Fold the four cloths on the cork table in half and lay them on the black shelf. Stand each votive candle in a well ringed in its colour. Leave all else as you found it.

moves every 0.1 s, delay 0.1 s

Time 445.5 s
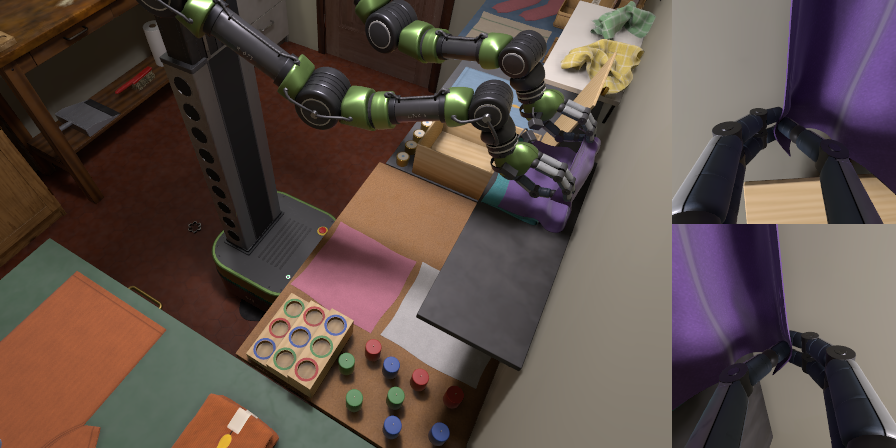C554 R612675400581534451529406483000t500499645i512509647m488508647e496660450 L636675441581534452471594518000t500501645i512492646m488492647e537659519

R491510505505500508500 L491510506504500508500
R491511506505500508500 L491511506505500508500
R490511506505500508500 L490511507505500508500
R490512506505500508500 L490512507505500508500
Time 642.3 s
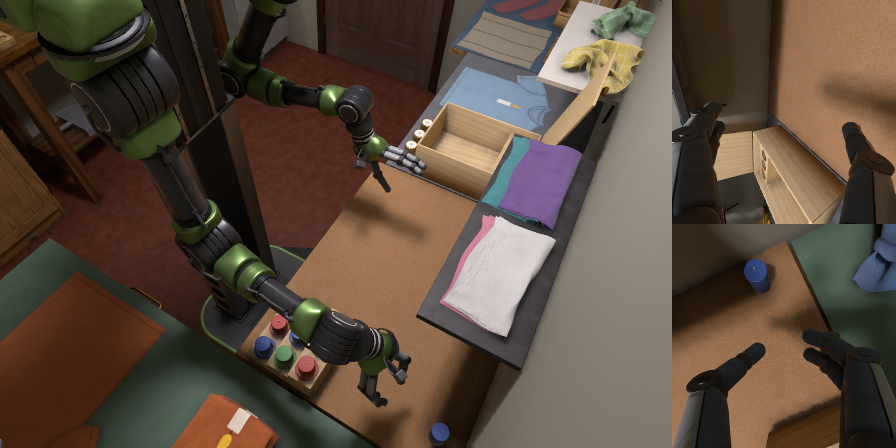C554 R529744324527591467423500436041t500471645i512528647m488529647e437699390 L543726456572554458453584528126t500575645i512425647m488426647e436687517

R539511475497494498500
R539509475
R538509476
R534508479
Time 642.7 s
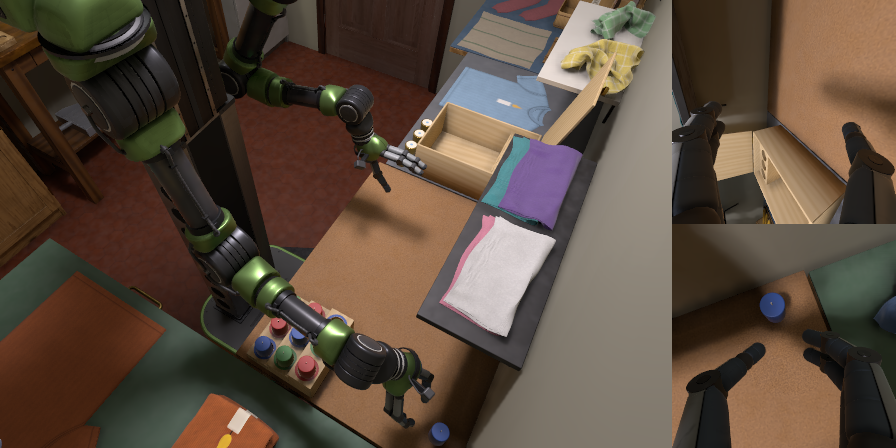C554 R542748316532589466428499431041t500471645i512528647m488529647e447695381 L543726456572554458453584528126t500575645i512425647m488426647e436687517

R528508483
R521508489
R515508493
R509506497
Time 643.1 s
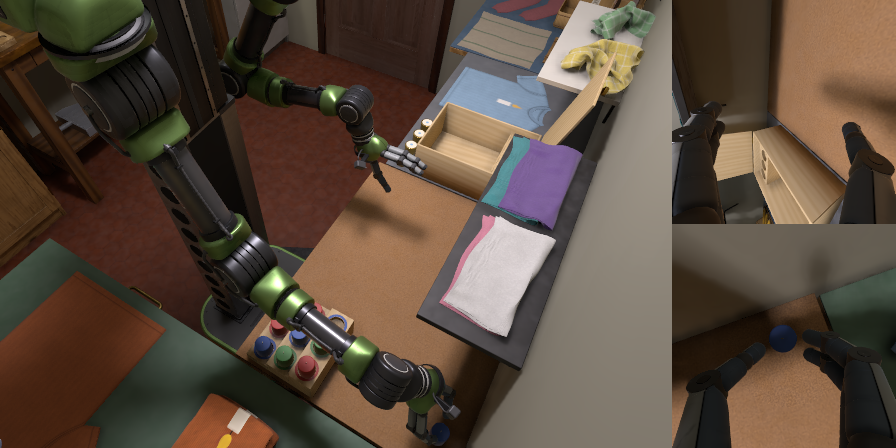C554 R552751309532589466428499430041t500471645i512528647m488529647e457690374 L543726456572554458453584528126t500575645i512425647m488426647e436687517

hold
hold
hold
hold
